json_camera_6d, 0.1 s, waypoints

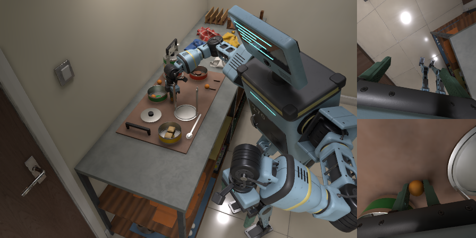R -34 -128 1655, 4 72 69, 47 60 -65, 31. L 170 255 764, 4 72 69, -40 -62 67, 110. Base. Camera 1077, -4 -72 -69
{"right": {"position": [-0.034, -0.128, 1.655], "rotation": [0.882, -0.349, 0.317, 0.470, 0.596, -0.651], "gripper": 0.031}, "left": {"position": [0.170, 0.255, 0.764], "rotation": [-0.915, 0.304, -0.266, -0.402, -0.625, 0.670], "gripper": 0.110}, "base": [0.000, 0.000, 0.000]}

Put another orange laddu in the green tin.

{"right": {"position": [-0.038, -0.153, 1.634], "rotation": [0.881, -0.349, 0.319, 0.472, 0.595, -0.650], "gripper": 0.029}, "left": {"position": [0.170, 0.255, 0.764], "rotation": [-0.915, 0.304, -0.266, -0.402, -0.623, 0.671], "gripper": 0.110}, "base": [0.000, 0.000, 0.000]}
